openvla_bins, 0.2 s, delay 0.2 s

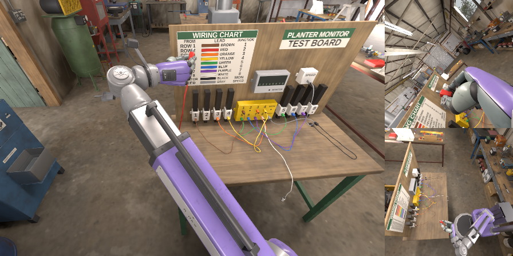R -11 -227 563, 35 -61 71, 94 25 -25, 0, tips 16 41 121, 15 64 122, 7 33 70, -8 28 64, -17 31 56. Base. Camera 1692, 0 -74 -67

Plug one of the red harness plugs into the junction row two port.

129 128 129 128 128 128 0 128 128 128 128 128 128 128 128 128 128 128 128 128 128 128 128 128 128
